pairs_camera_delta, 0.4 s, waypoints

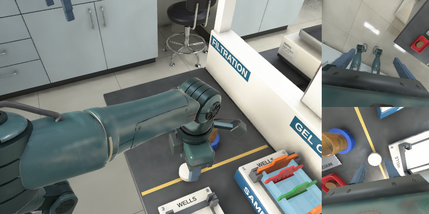R 65 131 574, 1 68 73, 24 71 -66, 51. L -278 -271 689, 1 68 73, 67 54 -51, 110. Camera 554, -1 -68 -73

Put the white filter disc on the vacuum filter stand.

R: position x=+1 y=+17 z=+21 | L: position x=+0 y=+0 z=+0
